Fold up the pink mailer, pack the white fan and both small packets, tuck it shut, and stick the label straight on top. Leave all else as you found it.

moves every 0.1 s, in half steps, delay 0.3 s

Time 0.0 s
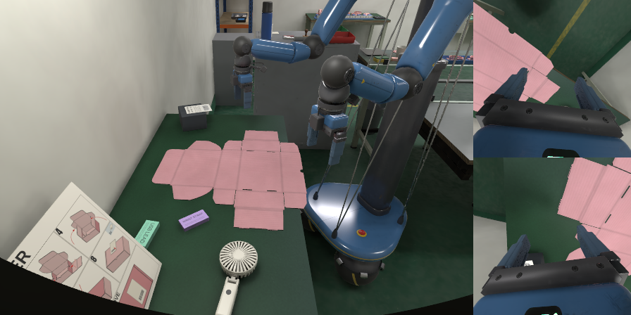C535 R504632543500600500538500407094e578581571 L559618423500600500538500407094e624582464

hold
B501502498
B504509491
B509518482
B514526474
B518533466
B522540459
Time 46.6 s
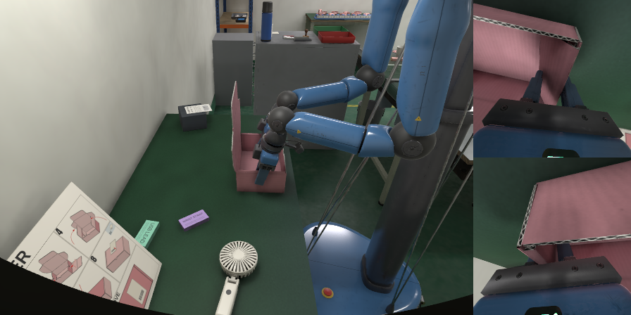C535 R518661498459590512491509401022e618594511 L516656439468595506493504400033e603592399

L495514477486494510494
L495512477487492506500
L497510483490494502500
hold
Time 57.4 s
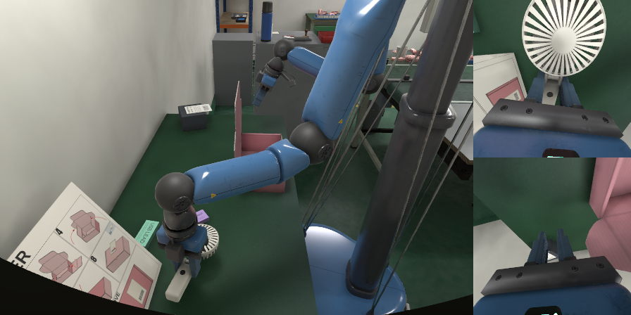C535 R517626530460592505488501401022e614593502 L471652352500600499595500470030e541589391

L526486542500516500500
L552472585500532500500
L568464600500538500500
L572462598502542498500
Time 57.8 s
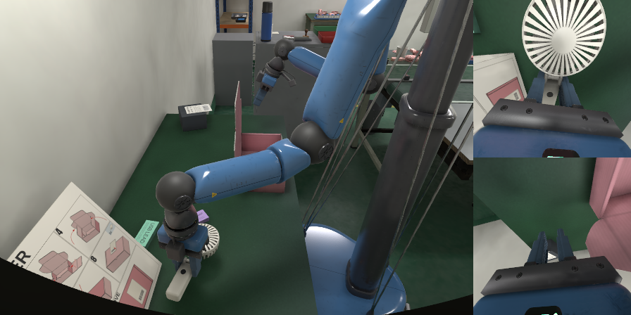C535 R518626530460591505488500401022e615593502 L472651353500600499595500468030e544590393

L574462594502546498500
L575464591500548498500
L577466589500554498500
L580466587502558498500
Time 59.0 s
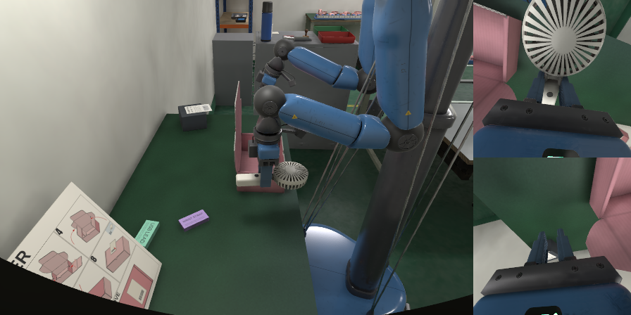C535 R518626530460591505488500401022e615593502 L524629415499600499481499402030e600587397

L501510611502594498500
L484516619502588498500
L469518619500578498500
L458520617500570498500
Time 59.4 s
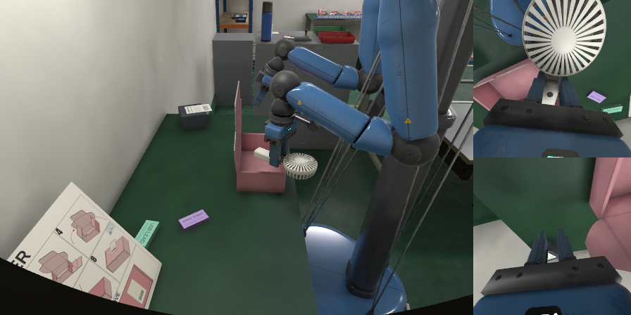C535 R518626530460591505488501401022e615593502 L529629433499600499426499432030e588589386

L450520614502564498500
L449520607502556500500
L465512571500536500500
L486502528500514500500
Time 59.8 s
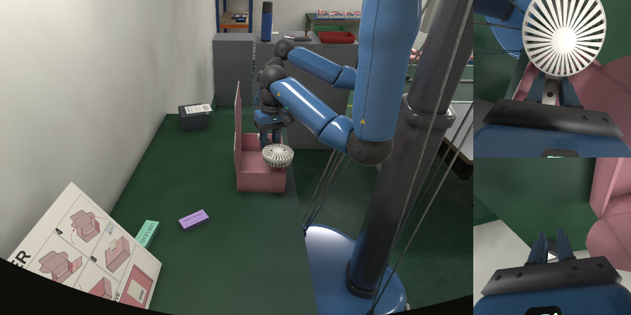C535 R518626530460592505488500401022e615593502 L521634462500600500401500489030e569594401

hold
hold
L498542500
L496586499
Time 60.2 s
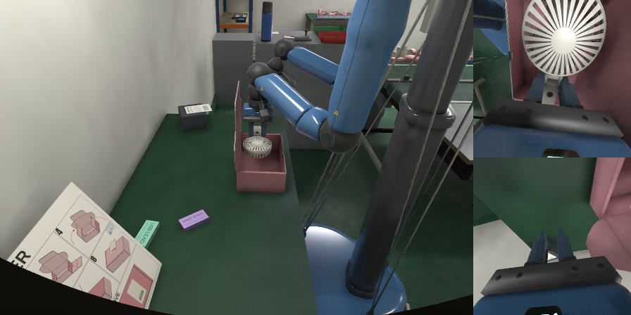C535 R518626530460592505488500401022e615593502 L516636471500600500400500505030e564593409

L498602500
L498596500502500502500
L500572500
L502542498
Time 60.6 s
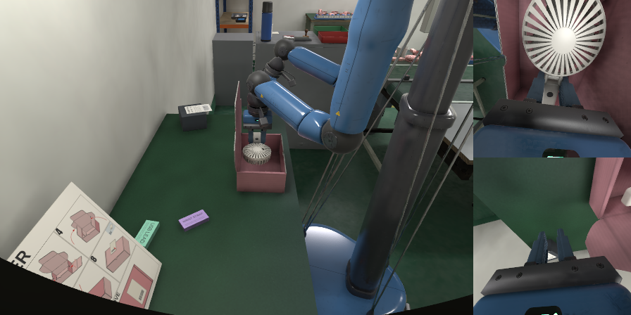C535 R518626530460591505488500401022e615593502 L516648471501600500400501505030e564594408

L502518500
L500506500
hold
hold
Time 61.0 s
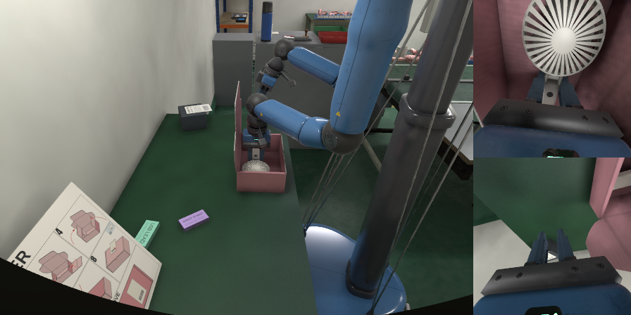C535 R518626530460591505488500401022e615593502 L516661471500600501400500505030e564594408

hold
hold
L500498500498500500510
hold
L500500500500500500500
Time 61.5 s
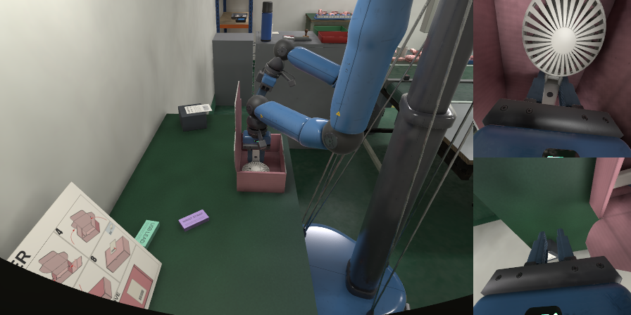C535 R518626530460591505488500401022e615593502 L515662471499600501400499505030e564594408

hold
hold
hold
hold
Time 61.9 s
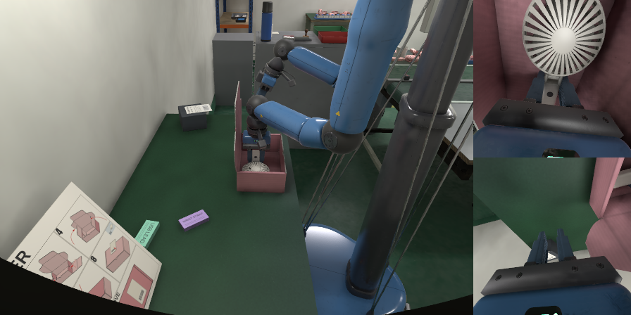C535 R518626530460591505488500401022e615593502 L515662471500600500400500505040e564594408

hold
L500450500
L502402498
L503386494
L507394483500498500503
L518424448500496500500
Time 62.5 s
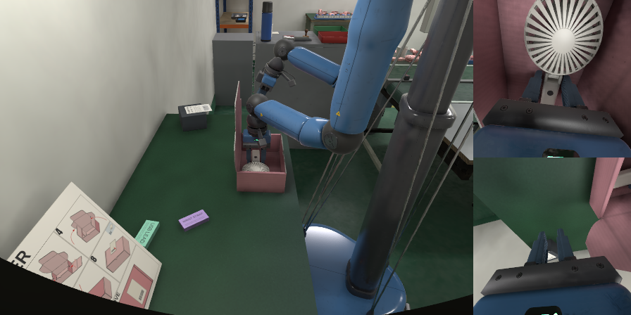C535 R518626530460592505488500401022e615593502 L515654471499600500400499505040e565594407

L530458412498494498506
L535482394498490498500
L531494389500484500503
L523506390500480500500
